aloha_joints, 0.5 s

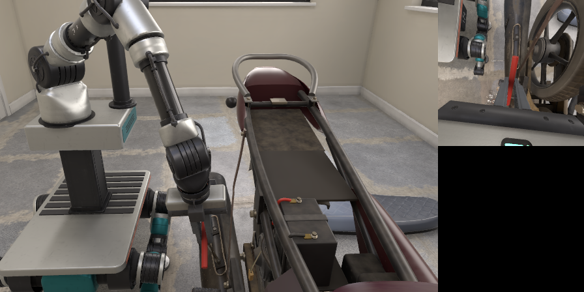R joints -49 56 -6 92 -149 -44 -156, 325 406 579, -27 10 -96, 6 99 9, 14. Torso joints 11. Camera 988 416 1145, -90 3 -43, 4 100 0
[-0.862, 0.972, -0.108, 1.607, -2.606, -0.763, -2.727, 0.11, 0.011]

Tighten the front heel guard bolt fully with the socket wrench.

[-1.087, 0.964, -0.338, 1.652, -2.349, -0.837, -1.722, 0.00, 0.011]
